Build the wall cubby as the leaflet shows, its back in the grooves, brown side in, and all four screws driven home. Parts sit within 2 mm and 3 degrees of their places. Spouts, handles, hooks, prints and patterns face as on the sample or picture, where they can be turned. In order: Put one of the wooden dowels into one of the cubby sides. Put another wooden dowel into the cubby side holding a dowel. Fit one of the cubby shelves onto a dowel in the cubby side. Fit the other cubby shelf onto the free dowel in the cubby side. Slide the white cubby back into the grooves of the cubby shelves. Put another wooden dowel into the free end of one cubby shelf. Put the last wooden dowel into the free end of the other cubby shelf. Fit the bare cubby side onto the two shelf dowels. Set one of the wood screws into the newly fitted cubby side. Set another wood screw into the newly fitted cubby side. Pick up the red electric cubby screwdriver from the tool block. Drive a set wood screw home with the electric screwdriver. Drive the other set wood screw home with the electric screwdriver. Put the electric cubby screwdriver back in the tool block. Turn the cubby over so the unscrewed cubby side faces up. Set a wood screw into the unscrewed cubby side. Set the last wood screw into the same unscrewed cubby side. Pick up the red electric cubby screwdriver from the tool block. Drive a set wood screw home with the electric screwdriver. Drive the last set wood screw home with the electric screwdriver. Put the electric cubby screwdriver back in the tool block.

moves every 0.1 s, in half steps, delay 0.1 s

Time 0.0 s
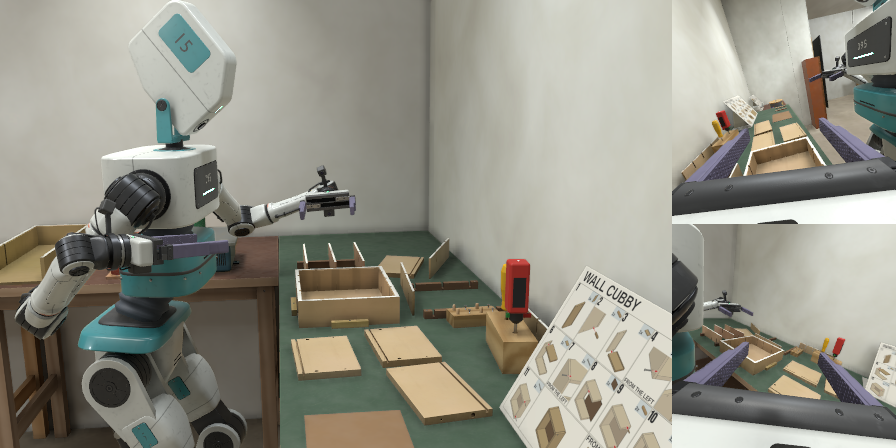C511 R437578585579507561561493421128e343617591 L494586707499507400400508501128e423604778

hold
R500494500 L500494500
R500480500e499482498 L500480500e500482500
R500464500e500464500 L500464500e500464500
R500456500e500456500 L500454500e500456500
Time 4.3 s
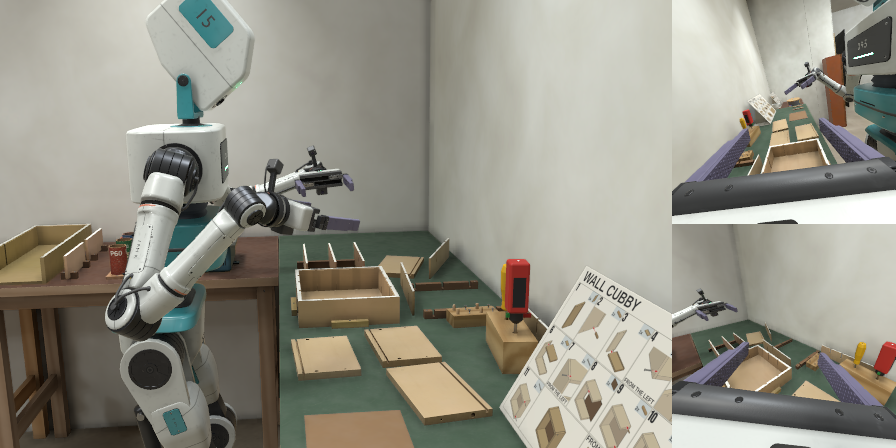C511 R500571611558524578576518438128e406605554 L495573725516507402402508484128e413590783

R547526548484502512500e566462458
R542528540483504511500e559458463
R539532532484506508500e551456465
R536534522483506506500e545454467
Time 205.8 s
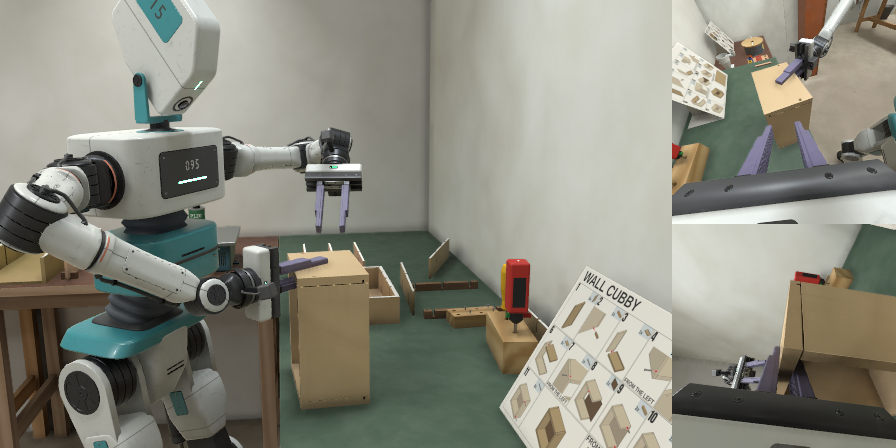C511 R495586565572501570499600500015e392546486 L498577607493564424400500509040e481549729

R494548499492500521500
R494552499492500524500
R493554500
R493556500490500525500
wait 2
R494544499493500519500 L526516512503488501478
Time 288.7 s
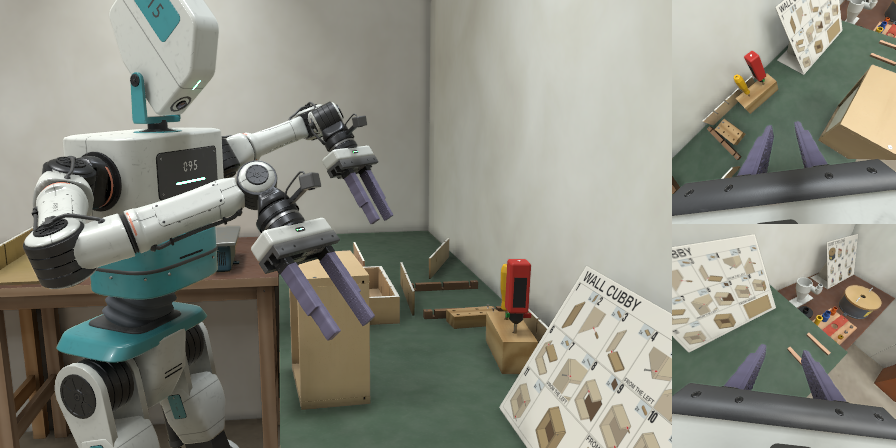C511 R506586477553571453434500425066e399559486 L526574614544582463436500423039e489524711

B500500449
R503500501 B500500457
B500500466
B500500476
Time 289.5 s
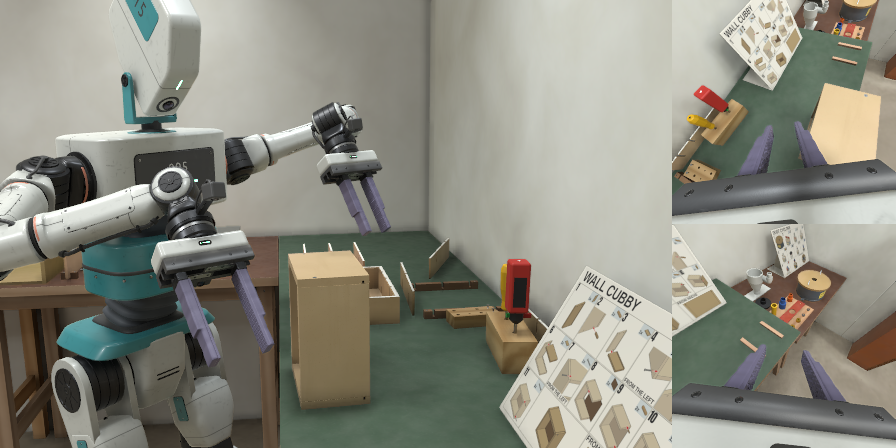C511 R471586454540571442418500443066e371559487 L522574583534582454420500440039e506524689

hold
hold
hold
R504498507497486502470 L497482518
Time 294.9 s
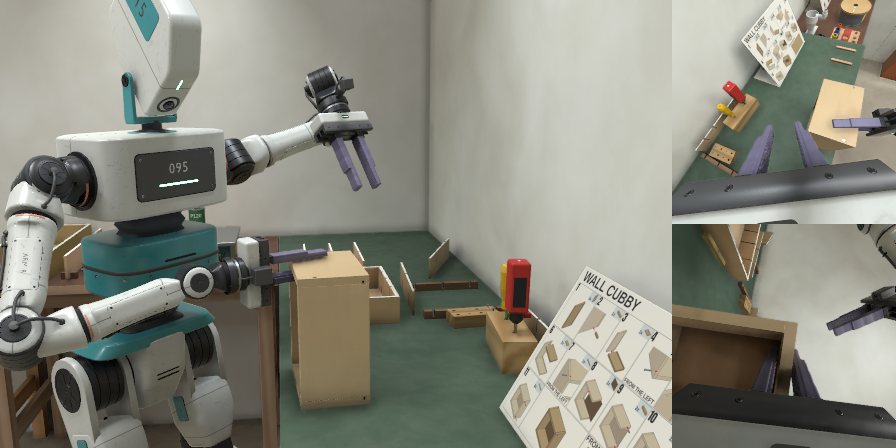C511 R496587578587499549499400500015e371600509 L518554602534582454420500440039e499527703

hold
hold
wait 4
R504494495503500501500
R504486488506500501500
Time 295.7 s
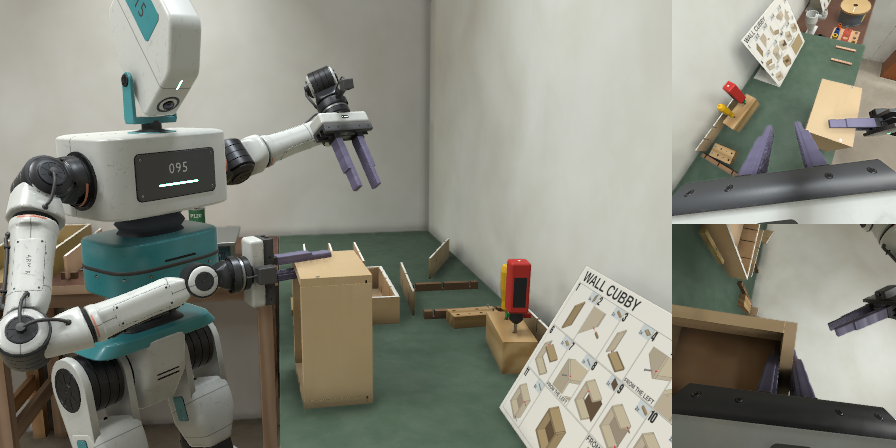C511 R497587578588500548500400500015e373601510 L518554602534582454420500440039e499527703

R503476479511500502500
R503470475515500502500
R505466473517500501500
R503462472520500502500
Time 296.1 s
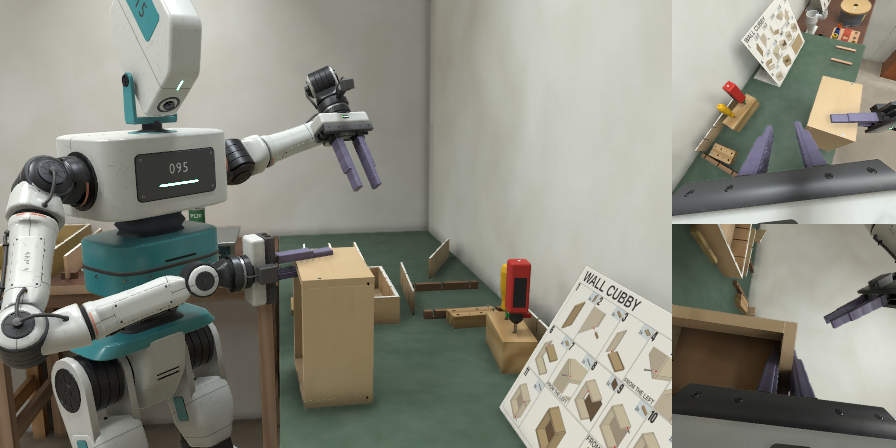C511 R498584574587498549502400493015e373598507 L518554602534582454420500440039e499527703

R503462467524500501500
R504464462525502498500
R507466458528502499500
R507468455531500500500
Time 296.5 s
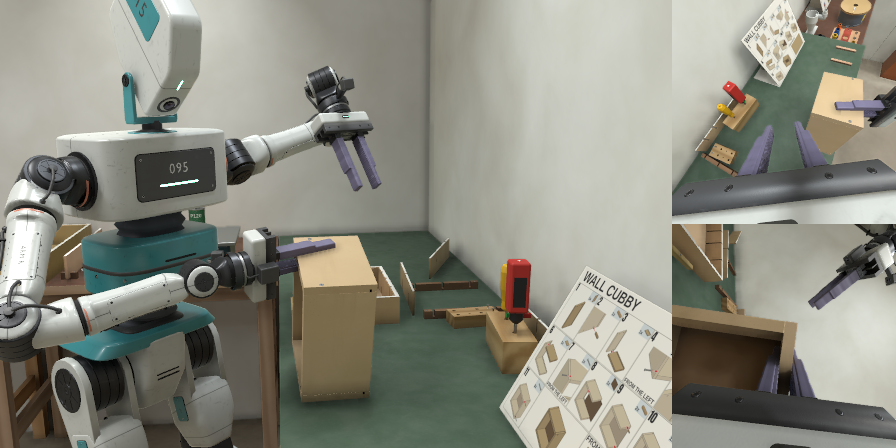C511 R499578567588492547505404474015e373593503 L518554602534582454420500440039e499527703

R506474454533500500500
R505482452534502502500
R505490452535502504500
R506496449537500503500
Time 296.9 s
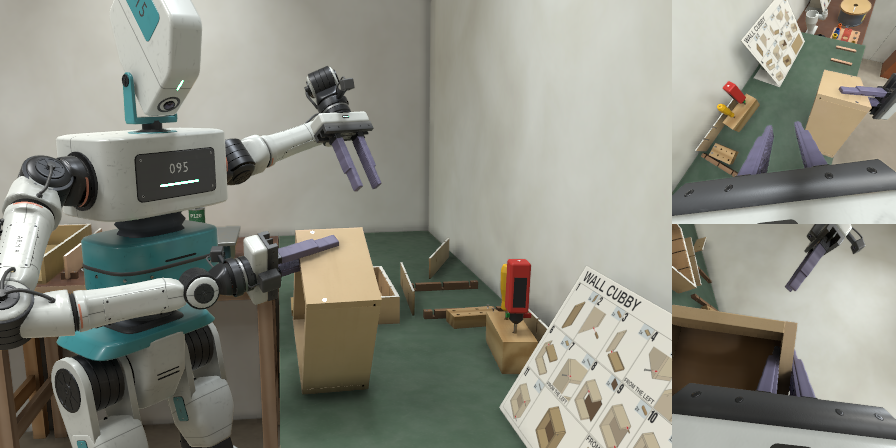C511 R501575558588484545508412453015e372585497 L518554602534582454420500440039e499527703

R507504444537500503500
R508512438538502504500
R509520433538502504500
R510526430540500503500
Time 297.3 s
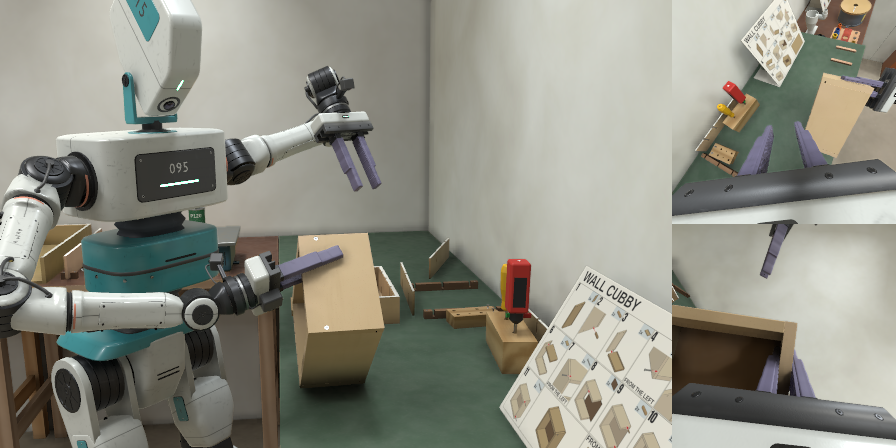C511 R503577545589476538512431429015e373580494 L518554602534582454420500440039e499527703

R511534424540500503500
R511542424538502504500
R511550427538502504500
R510554430536502505500
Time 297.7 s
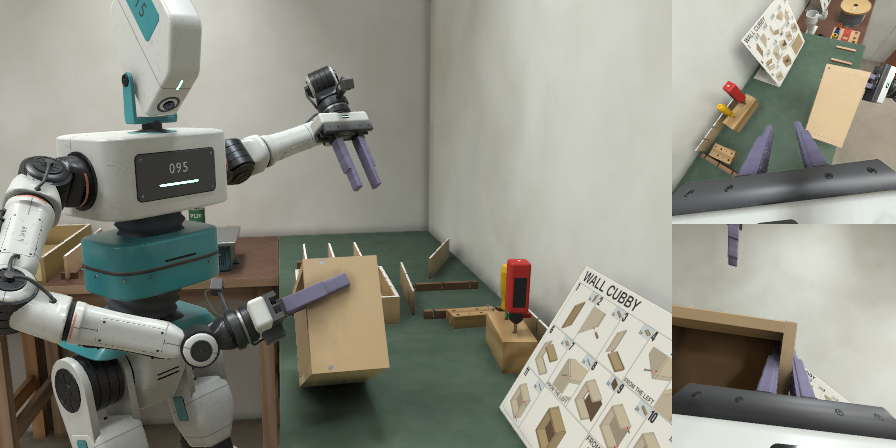C511 R505585528590469531514454412015e376579494 L518554602534582454420500440039e499527703

R508556438534502505500
R507552448531502504500
R505546459524502504500
R506540468521502503500
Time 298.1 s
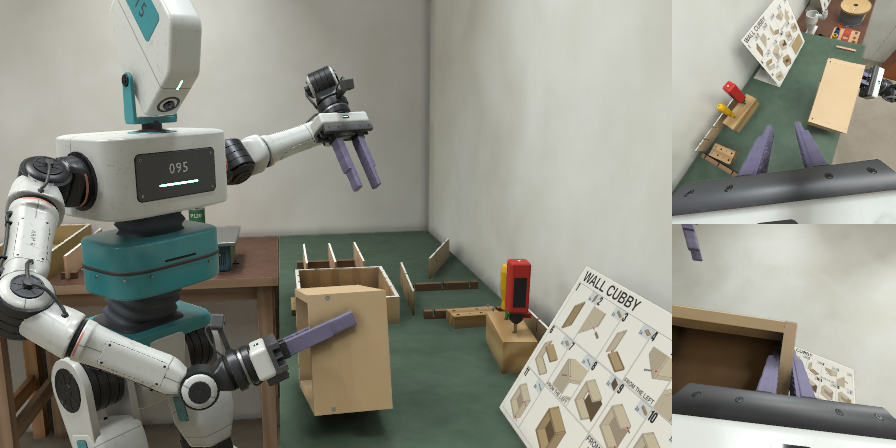C511 R508596514591466522516478404015e381582497 L518554602534582454420500440039e499527703

R505536473517502501500
R503530479513502501500
R502526485511502502500
R501522487510502501500
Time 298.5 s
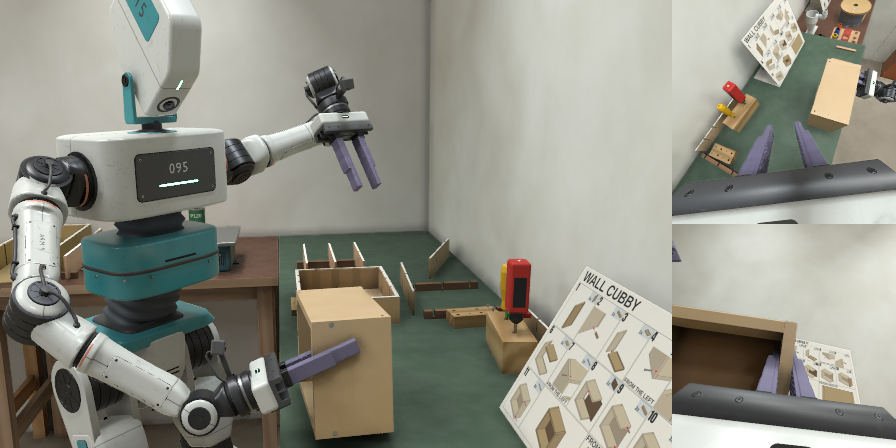C511 R509604508592465517516493402015e384585500 L518554602534582454420500440039e499527703

R502518492506500501500
R502510496503500501500
hold
hold
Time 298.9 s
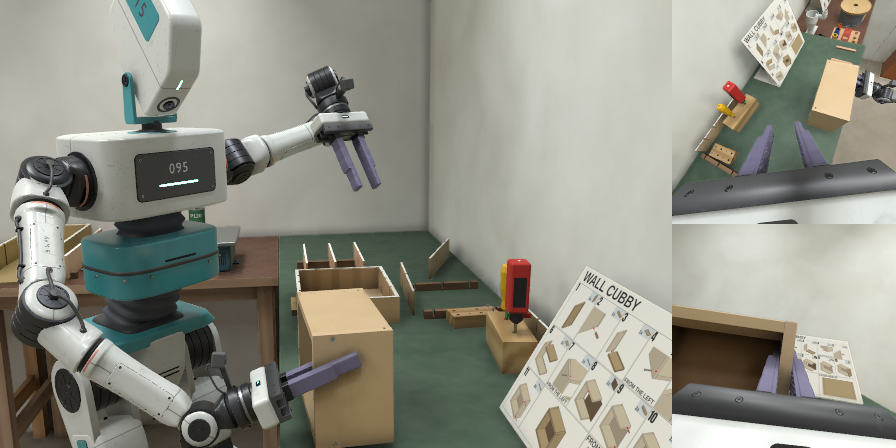C511 R509608505593465515516499401015e386587502 L518554602534582454420500440039e499527703

hold
R498502501501500502521
hold
hold
R501498502498500501500
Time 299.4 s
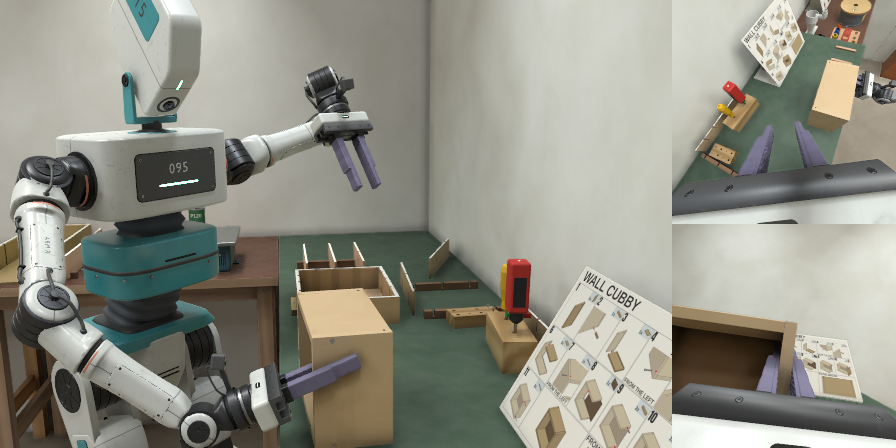C511 R509609505593465515516500401015e386587502 L518554602534582454420500440039e499527703

hold
hold
R499504498
hold
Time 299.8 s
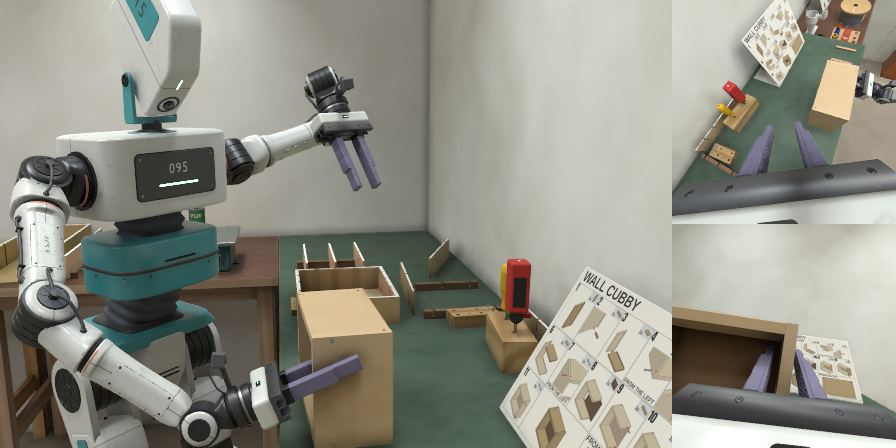C511 R509608505593465515516499401036e386587502 L518554602534582454420500440039e499527703

R492504498
R479508497
R461516494
R442520491
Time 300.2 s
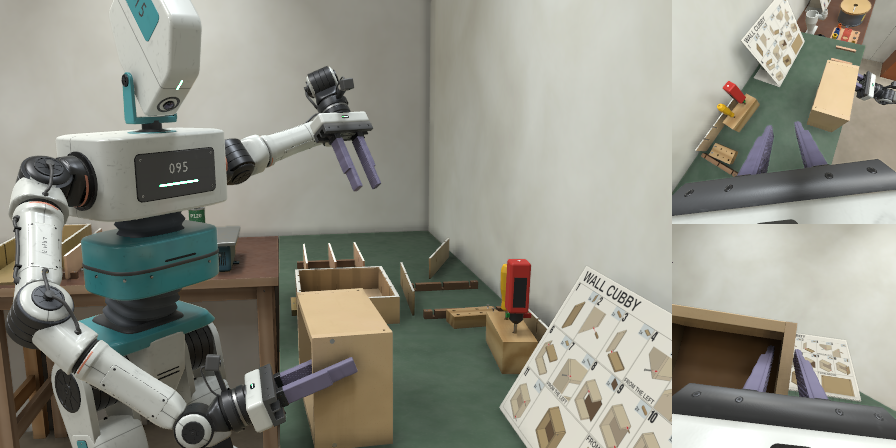C511 R507609505593466515515499401036e384587502 L518554602534582454420500440039e499527703

R431524489
R425526490501500502500
R425522493504502507500
R431518496507504512500
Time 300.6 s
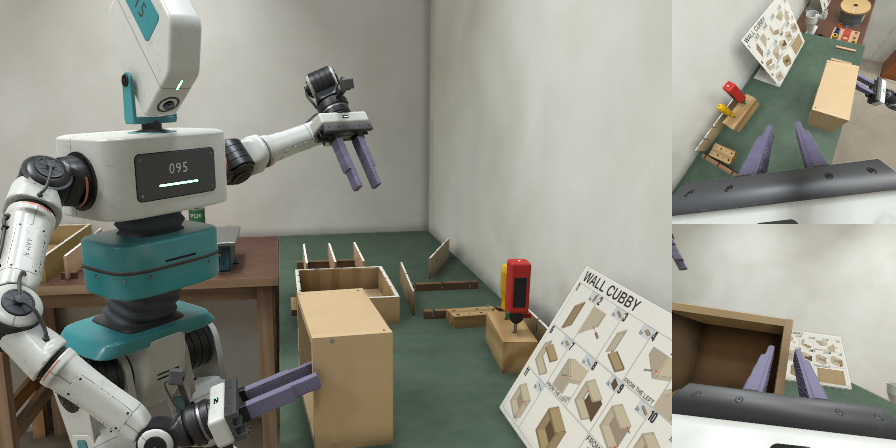C511 R490615502593467514515500401036e374587499 L518554602534582454420500440039e499527703

R446510501512508519500
R458502508518510529500
R467496511525510536500
R475494516531508537500
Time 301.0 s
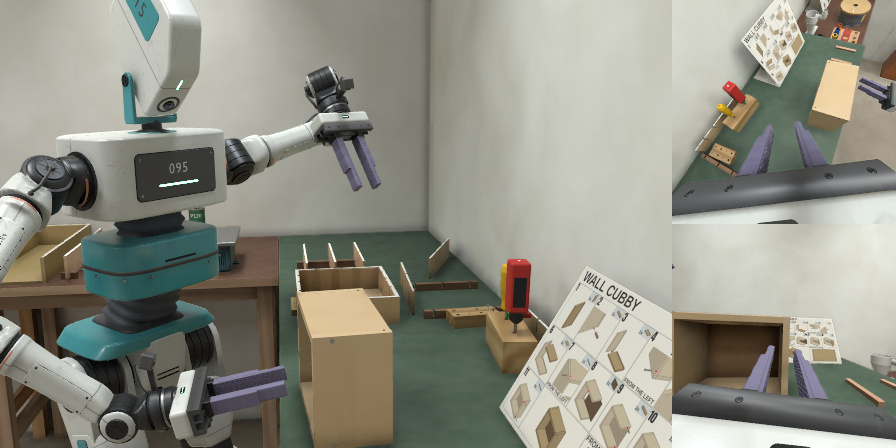C511 R479617503599484504507514401036e357582495 L518554602534582454420500440039e499527703

R479492523537506536500
R483490525540504534500e460458492
R487486527545500530500e472454489
R490482530549496528500
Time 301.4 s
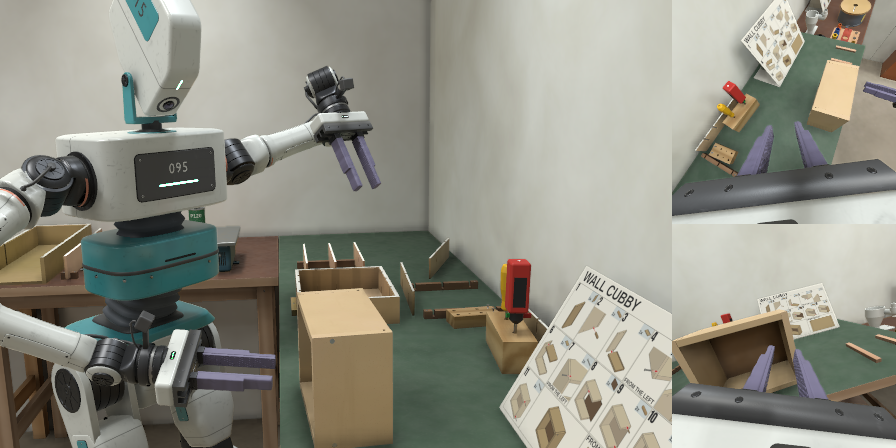C511 R474615507599511499495541409036e344572493 L518554602534582454420500440039e499527703

R493480533551494524500
R492474536553492521500
R495474536555490515500
R499474539551490510500
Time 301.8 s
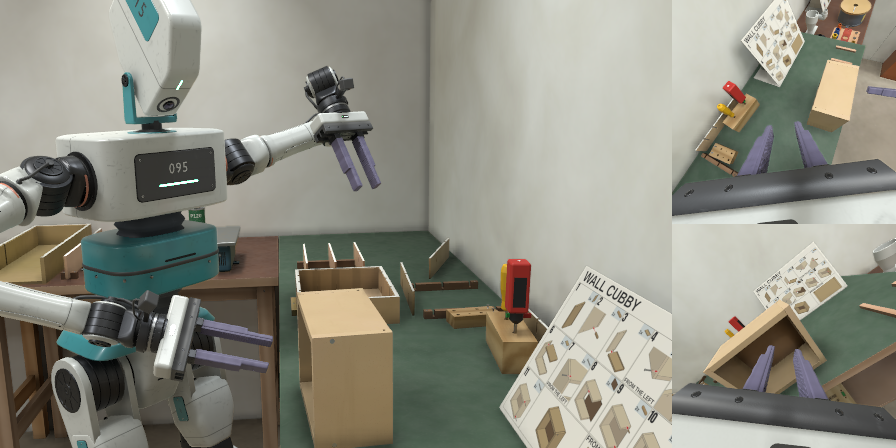C511 R472610515596527512489572431036e340564491 L518554602534582454420500440039e499527703

R502478541549488507500
R506476546549486502500e489566528
R508478550551486498500
R516474551548484493500
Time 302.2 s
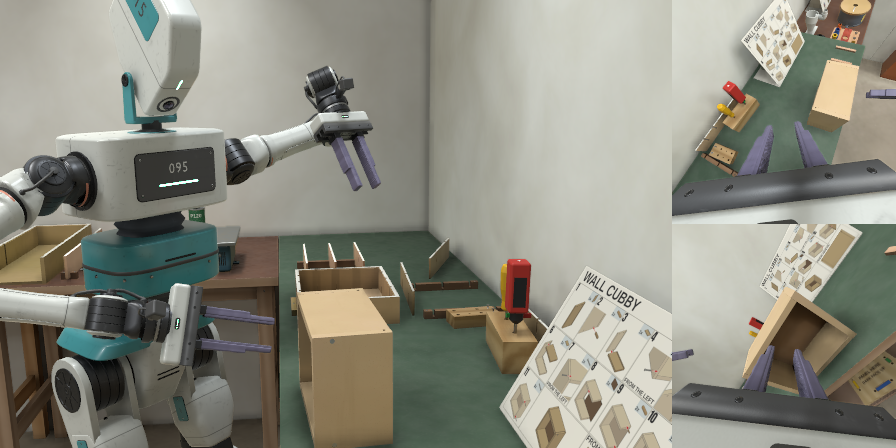C511 R473605524592523531490592462036e337572495 L518554602534582454420500440039e499527703

R519480552544484491500
R518486548539486490500
R518492540530490491500
R513496527519494493500
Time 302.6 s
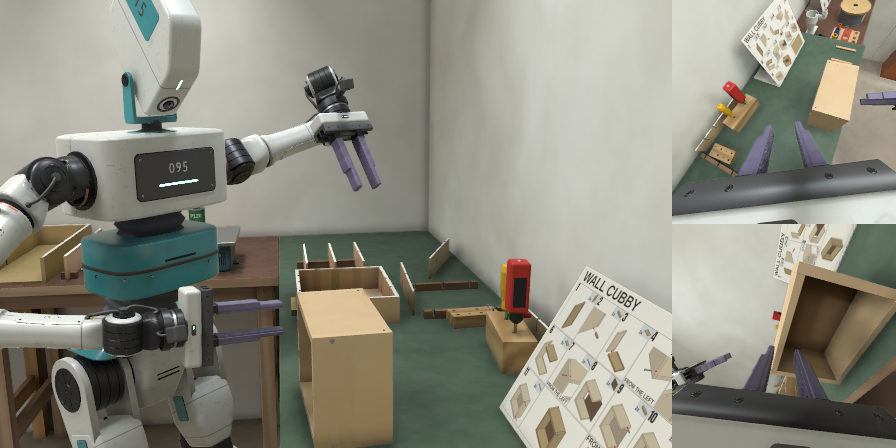C511 R476601534589507545497599490036e341587502 L518554602534582454420500440039e499527703

R508498516511496495500
hold
R502500503
hold
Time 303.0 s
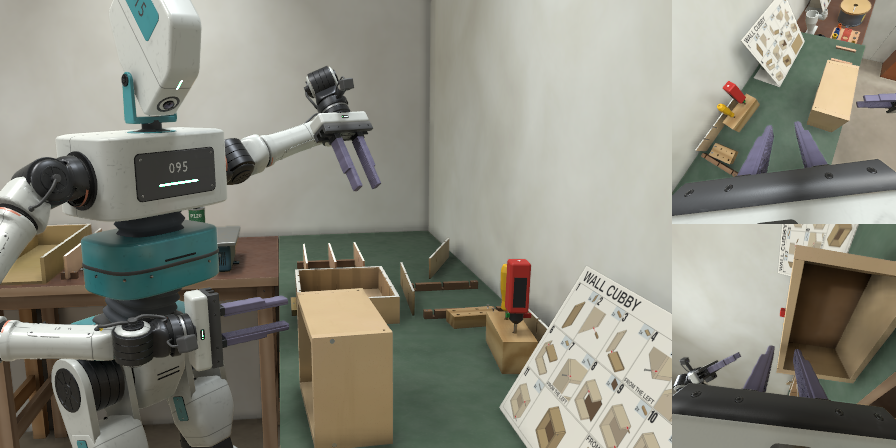C511 R478601539587499548501600500036e344593506 L518554602534582454420500440039e499527703

R500500500
R503500501
R512500504
R525500510
R538500516500502500500
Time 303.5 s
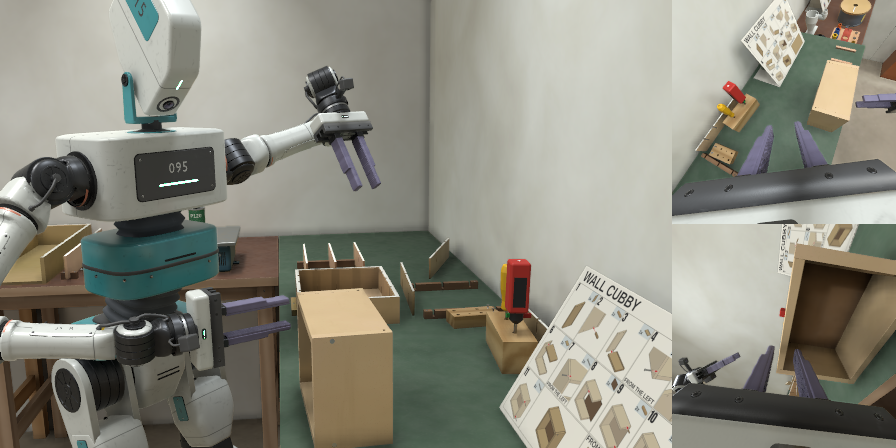C511 R479601539587499548501600500036e345594506 L518554602534582454420500440039e499527703

R547500522
R555498527
R559498529
R560500531
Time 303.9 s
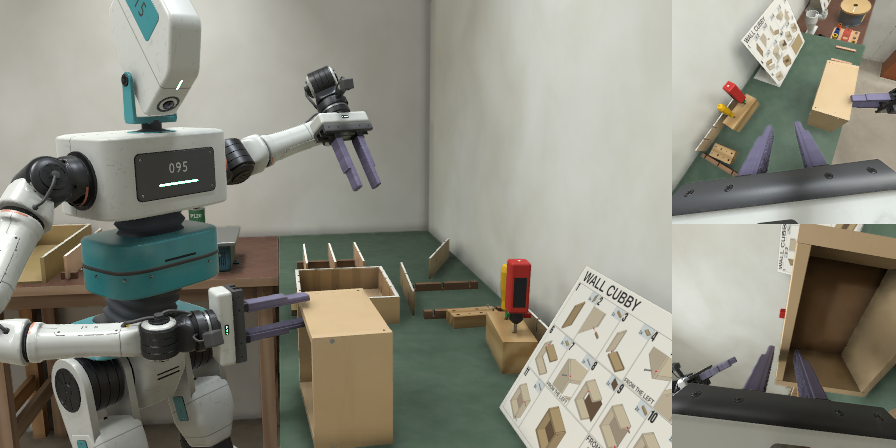C511 R489600544588499548501600500036e355596505 L518554602534582454420500440039e499527703

R556500528500502500464
R543500523
R530500517
R517500508
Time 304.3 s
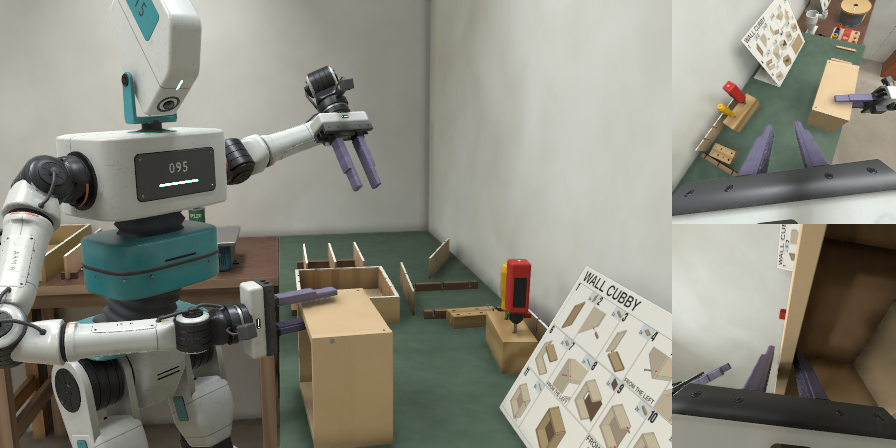C511 R501600550588499547502600500036e367598507 L518554602534582454420500440039e499527703

R507500503
hold
R501500502
hold
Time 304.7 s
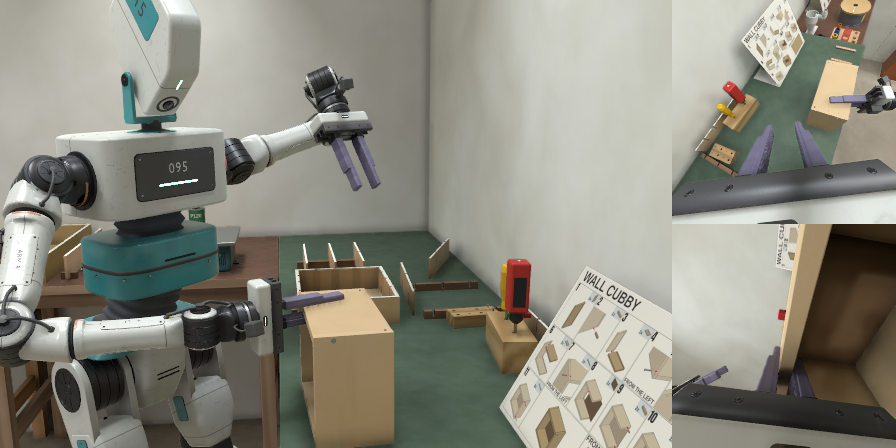C511 R503600551588500547501600500015e370597506 L518554602534582454420500440039e499527703

hold
hold
hold
R501494494503500498500
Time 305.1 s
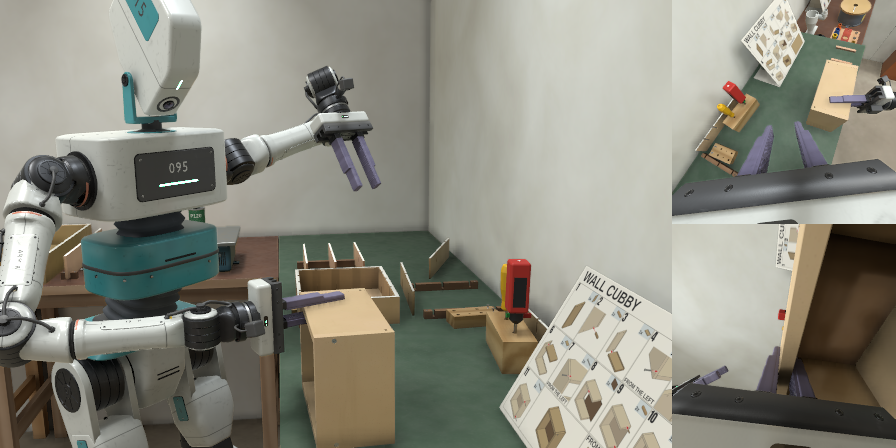C511 R503600551588500547501600500015e370597506 L518554602534582454420500440039e499527703

R501486487507498500500
R503474479512500500500
R504468476514500500500
R503466475516500499500
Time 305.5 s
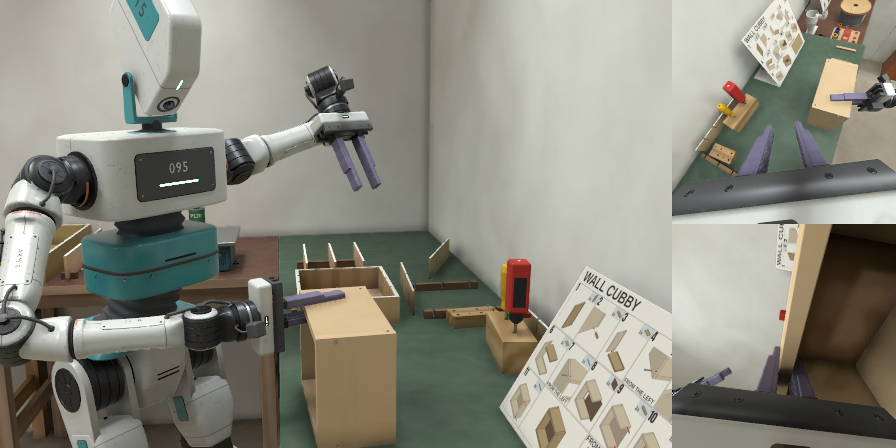C511 R504599549588498548500600504015e370596506 L518554602534582454420500440039e499527703

R503464475516502499500
R503460475519502500500
R503454475523500499500
R502448477527500502500
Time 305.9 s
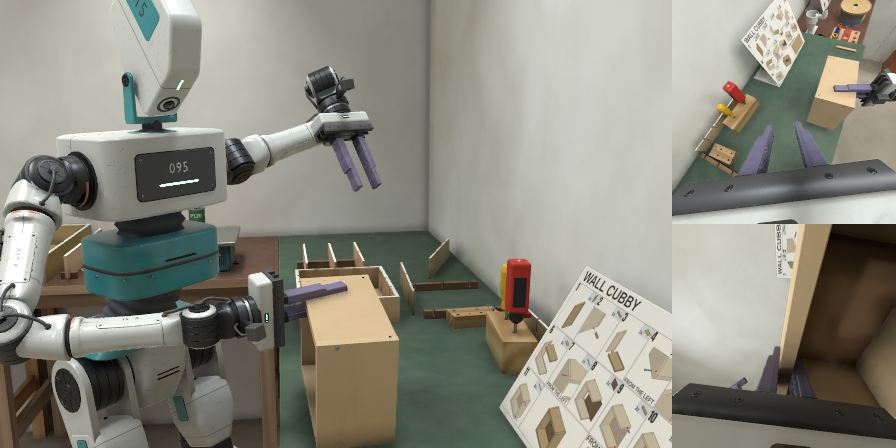C511 R505592543588494547498598518015e370595505 L518554602534582454420500440039e499527703

R504448481530500502500
R502452492531500500500
R501458497532500499500
R499466506534502502500
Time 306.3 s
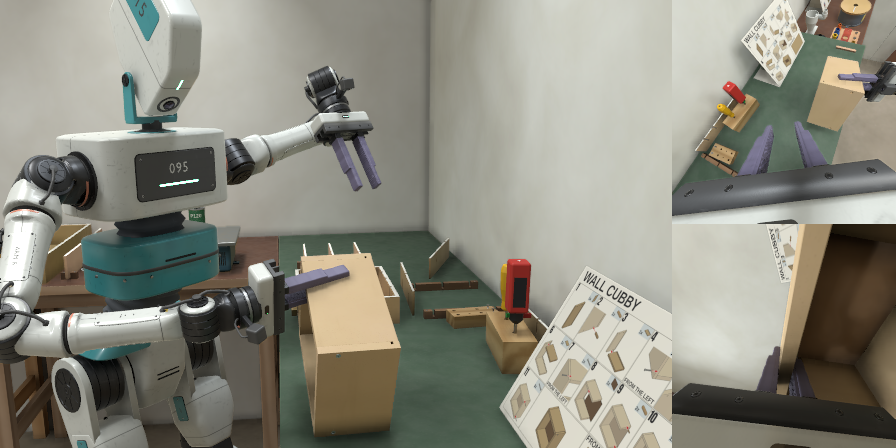C511 R505583539589486544494591541015e370594504 L518554602534582454420500440039e499527703

R498472508534500502500
R496480509536500501500
R498486508536500501500
R499494503537500503500
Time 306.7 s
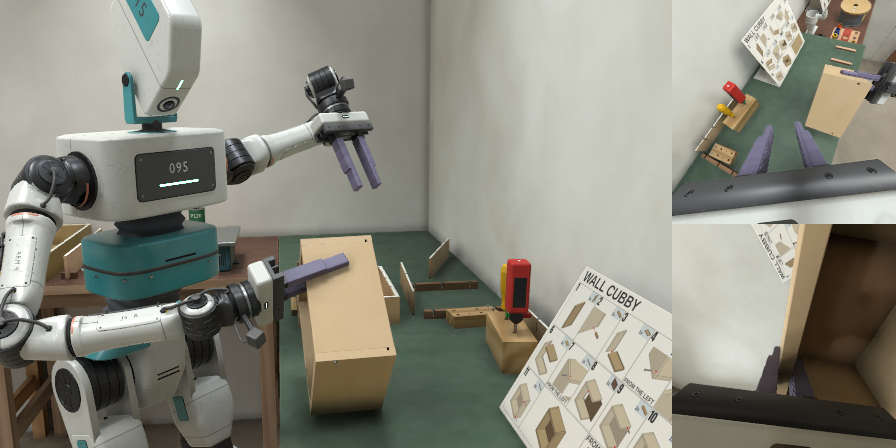C511 R505578540589477538492576564015e370599508 L518554602534582454420500440039e499527703

R500496496539498501500
R501506483540498503500
R503514472540500503500
R507524455538502504500
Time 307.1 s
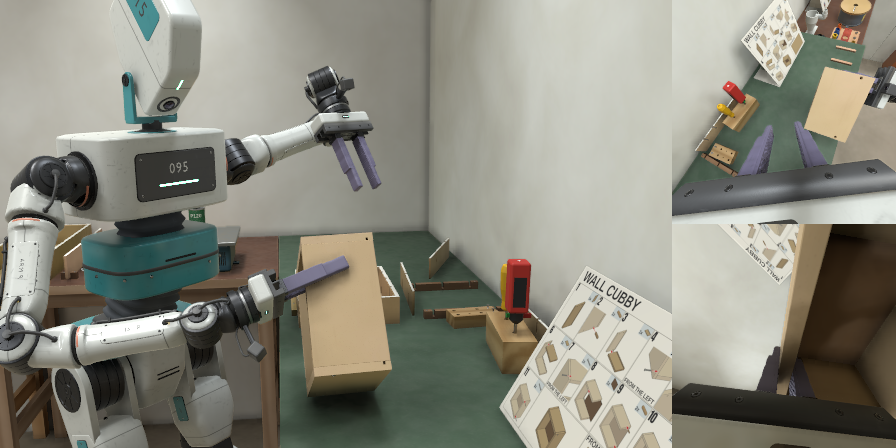C511 R505579539590471532489554583015e369604514 L518554602534582454420500440039e499527703

R507528444540500503500
R507534436538500504500
R508534438535500504500
R509532447531500504500
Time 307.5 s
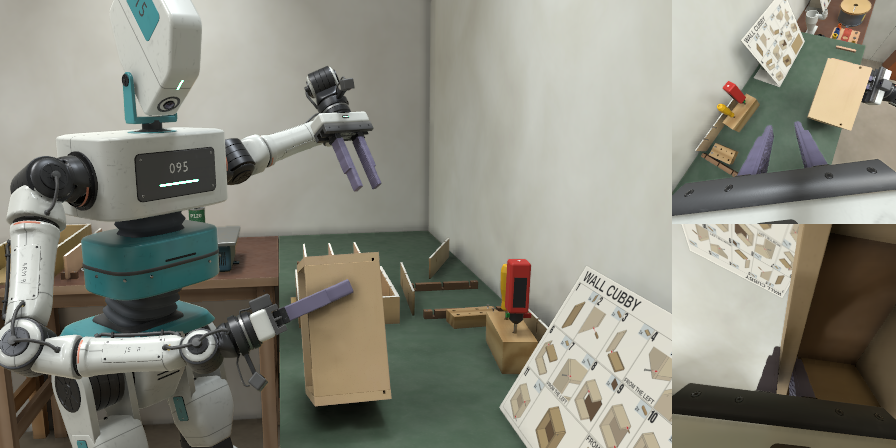C511 R507587526592467523487530595015e370607518 L518554602534582454420500440039e499527703

R505530456527502502500
R504526465523502502500
R502524473519500500500
R503520479516500499500
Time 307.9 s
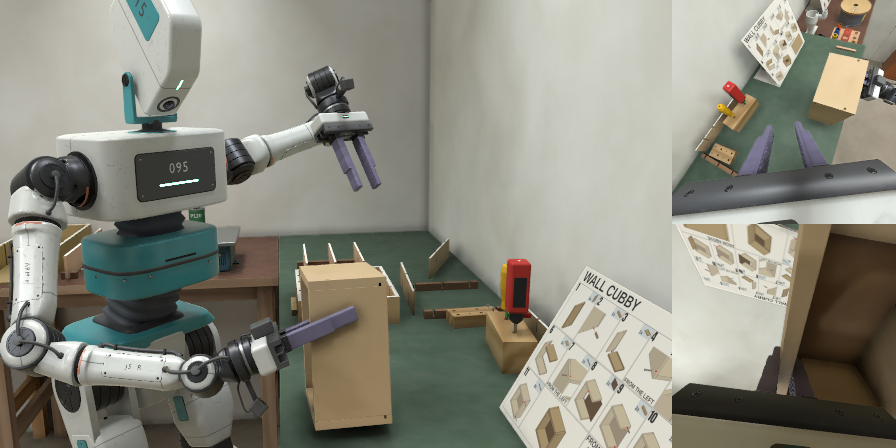C511 R509594516593466516487511599015e372607518 L518554602534582454420500440039e499527703

R502516485513500501500
R501512490509500499500
R501506494506500498500
R500502500503500498500
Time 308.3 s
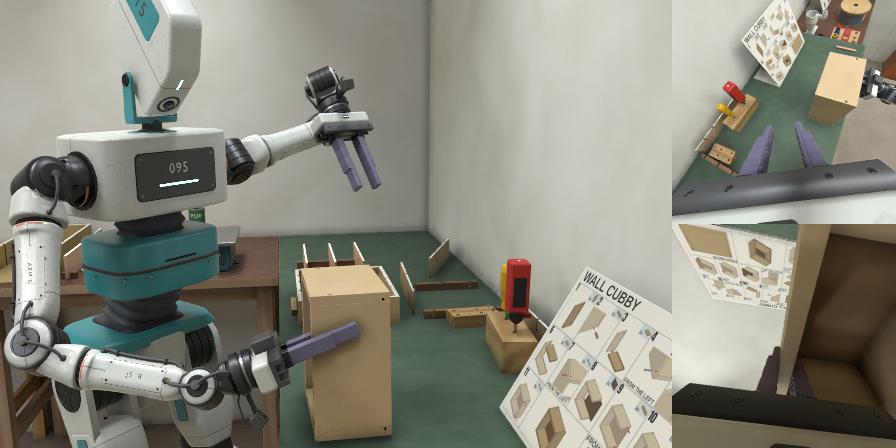C511 R509598511593466513487502599015e374607519 L518554602534582454420500440039e499527703

hold
hold
hold
R499500506500498500521 L519518514500492500478
L539540528500484500500
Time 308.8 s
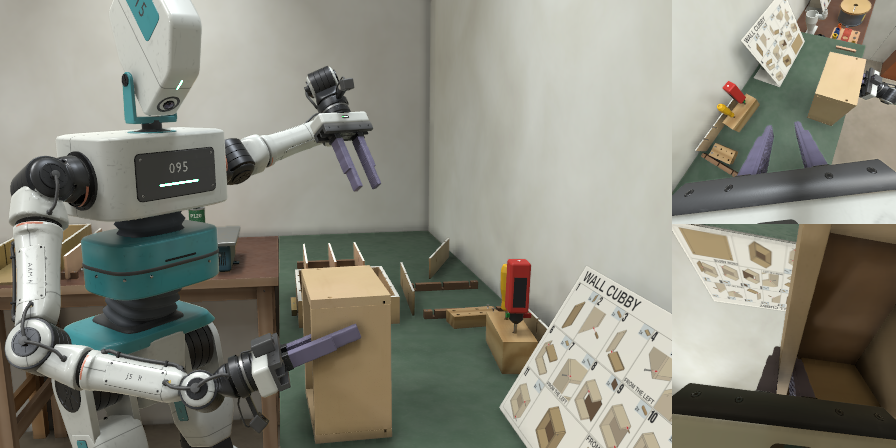C511 R509598510593466512487500599015e374607519 L518554602534582454420500440039e499527703

R498498504501500497500 L553556540500478500500
R495500503 L565566546500474500500
R484504501 L571574552500472500500
R471518495 L574576553500470500500
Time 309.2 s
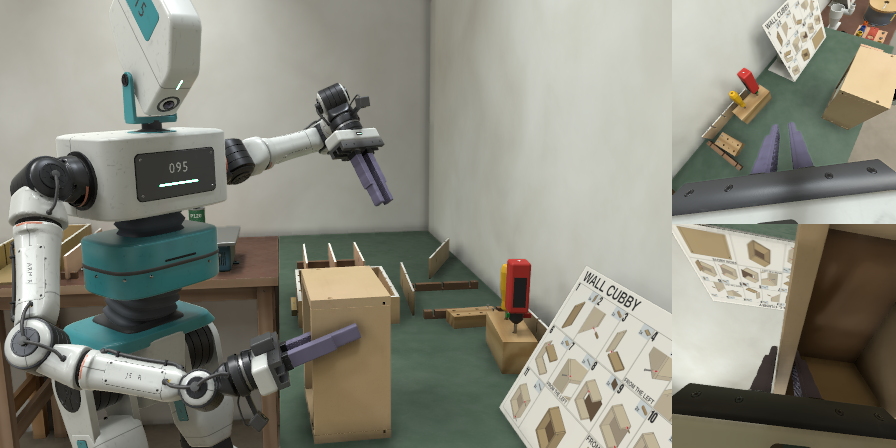C511 R509597511593466513487500599036e374607519 L529566610541582460430500428017e496534708

R451522493 L574576553500468500500
R435526491 L575576554500468500500
R425526490497500499500 L575576554502470499500
R424524492494500499504 L575576554502470499500
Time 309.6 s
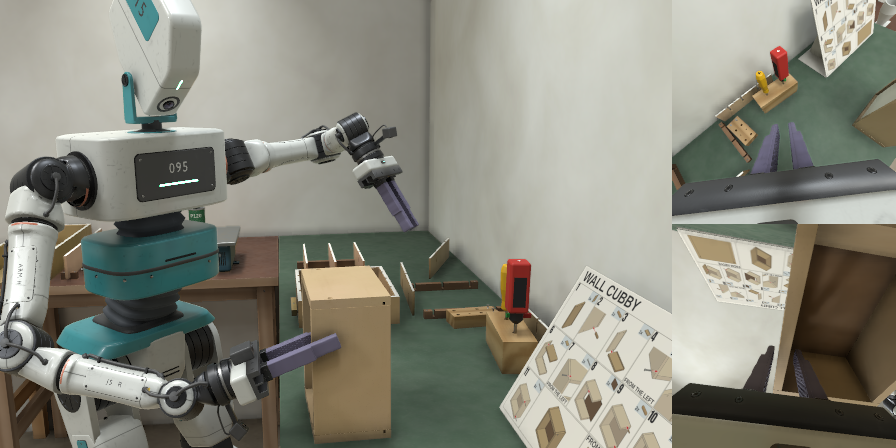C511 R499602510593466512487500599036e365608519 L546583622548582470449499414017e492541713

R431516492486500497500 L575576554499468498500
R442506494476500496500 L574576553499468498500
R457496496465500494500 L574578553500470500500
R468490499455500493500 L574578553500470500500
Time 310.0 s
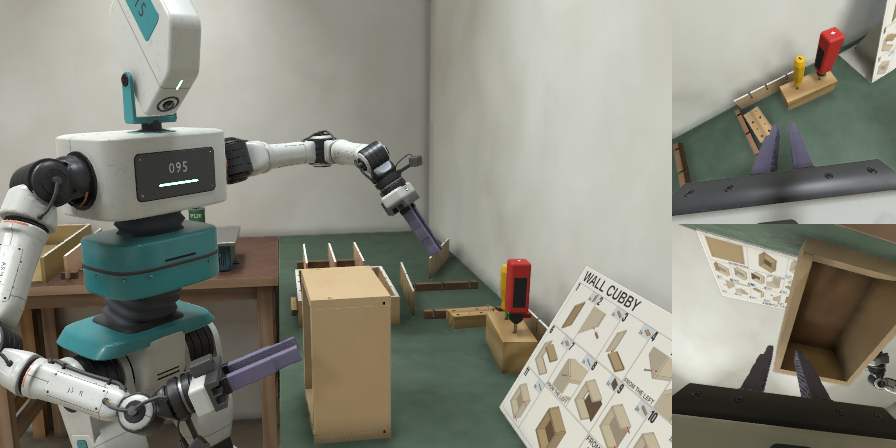C511 R484605508593466516487511599040e352607518 L562600635554582483470500405017e492543714

R477486501448500493500e490490488 L574576553502468499500e523492476
R483486499444500493500e492482479 L571574552501470497500e529490467
R487490501444502493500e493478474 L565562546499474498500
R489492502441502493500 L552554538500478500500
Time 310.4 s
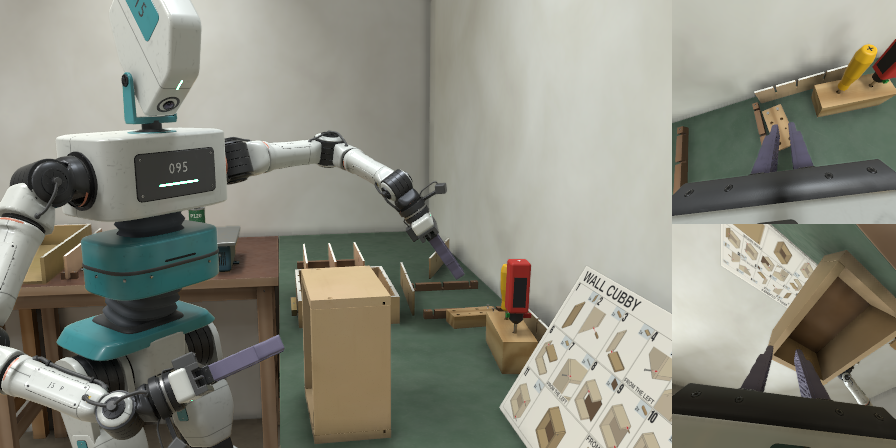C511 R478603508591469528489547587040e349603515 L578617647557582496493500400017e497542708

R495494503441500493500 L538538526500484500500
R497496502442500494500 L524524516499490498500
R497498502442502494500 L510510505499494498500
R497498502442502494500 L503502501
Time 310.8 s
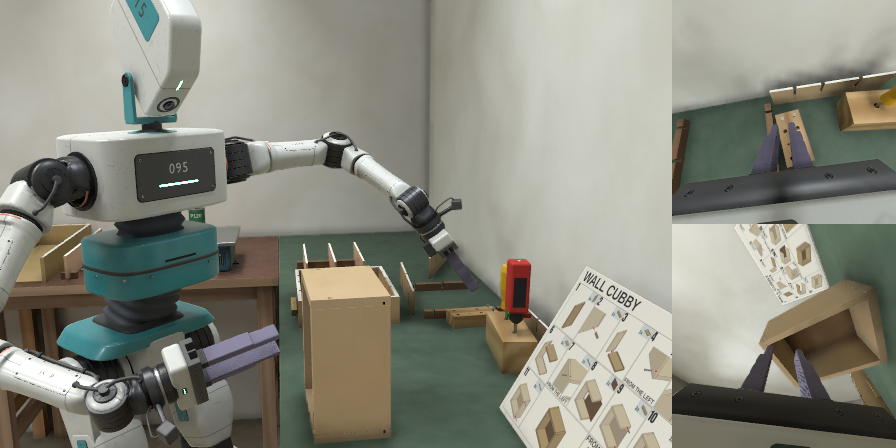C511 R477601508590478538493578562040e348599509 L586626653557582503505500400017e501543703

R497498499442500494500
R499500498443500496500
R500500500443500496500
R500500500442500494500
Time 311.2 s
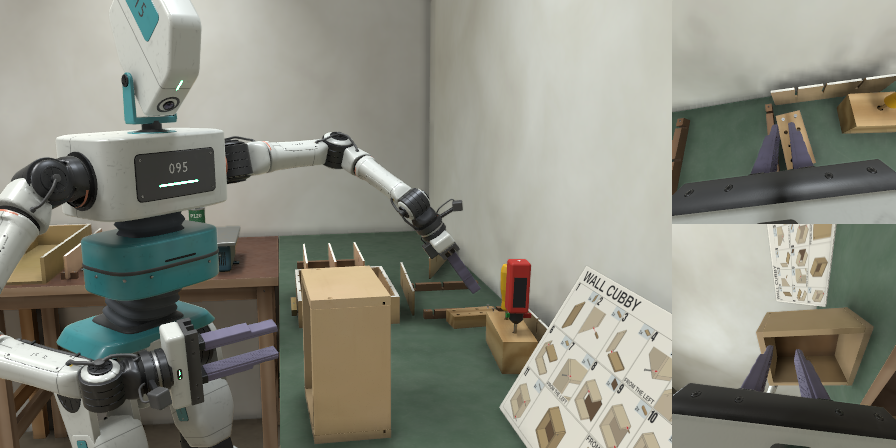C511 R476601508589494545498599517040e346594505 L587627653557582504507500400017e501543702

R500500500442500494500
R500500500443500496500
R502500499443500496500
R503498498442500494500
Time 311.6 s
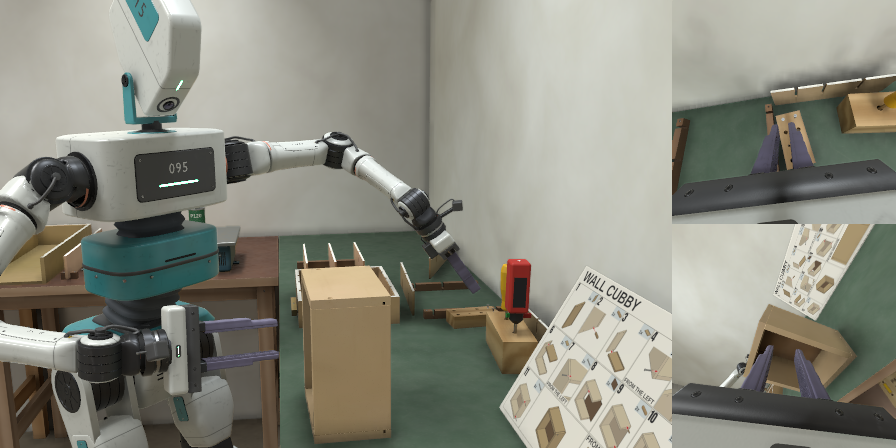C511 R476601508589510544503596472040e344588502 L587627653557582504507500400017e501543702

R503494498442500494500
R504494500442498494500
R508492497442498494500
R510490496442500494500
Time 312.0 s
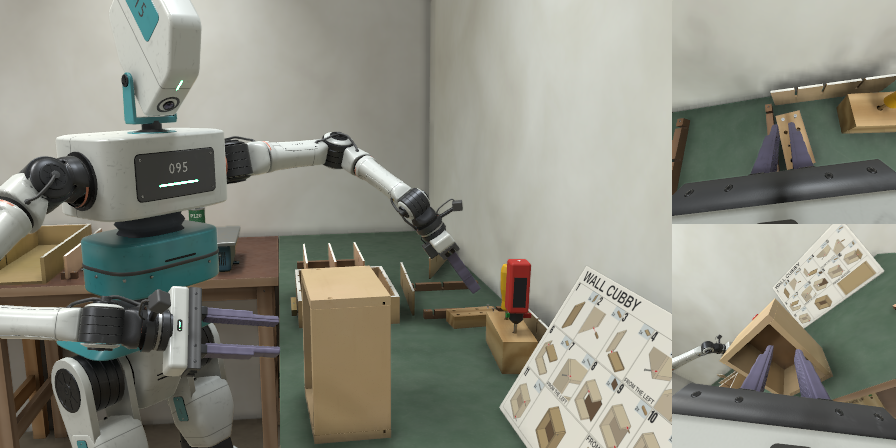C511 R477600508590524536507574433040e342582498 L587627653557582504507500400017e501543702

R511488498443500496500
R515484498445498495500
R519482497446498494500
R522484498451498493500
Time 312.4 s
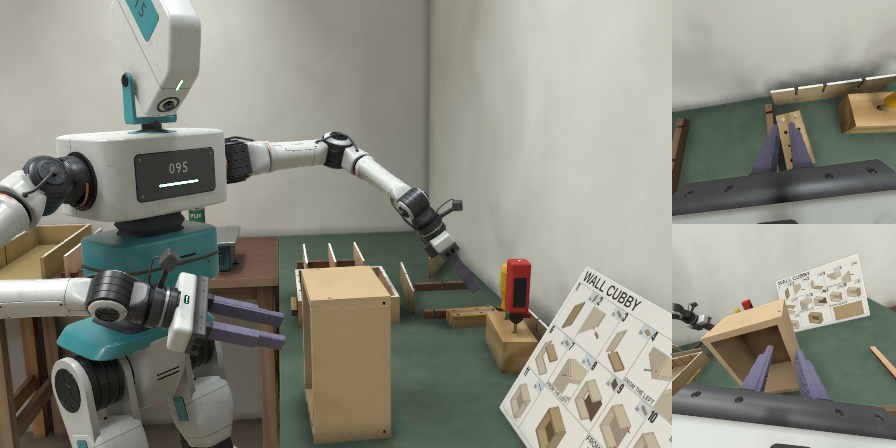C511 R479598507591533524511538408040e343575494 L587627653557582504507500400017e501543702

R523482499458498493500
R522484501466500495500
R514488500476500496500
R509492499486500497500
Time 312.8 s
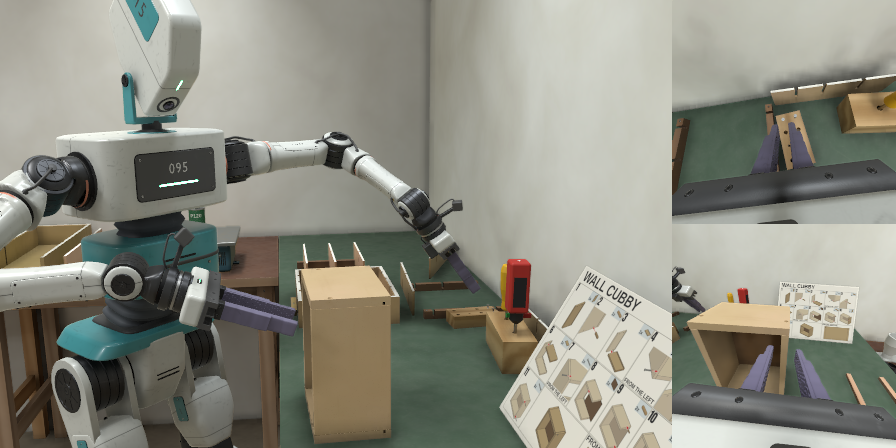C511 R484594507593535514513506401040e347574493 L587627653557582504507500400017e501543702

R504498500494500499500
R502500499
hold
hold
